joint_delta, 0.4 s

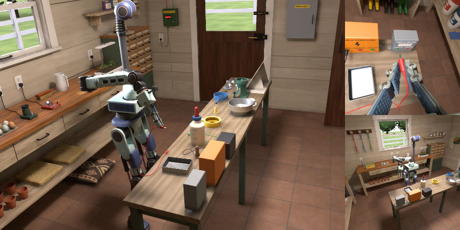R joints 111 81 102 110 83 -63 -5, 437 -456 362, 57 -30 -77, 4 -92 39, 13. Torso joints 443. Base. Camera 1121 -1833 1078, -37 84 -40, 93 37 -7

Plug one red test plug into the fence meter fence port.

R448564404439372578544487 T497 B500500500
